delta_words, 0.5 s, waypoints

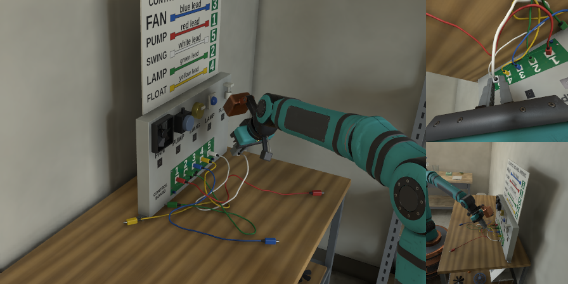R 99 645 1302, -38 78 51, -83 -3 -56, 12. Base. Camera 778, 2 43 90, 100 -4 0

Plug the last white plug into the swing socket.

R left 52 up 24 away 5 tipaway 8 ccw 21 tipleft 8 close 12 B500500500
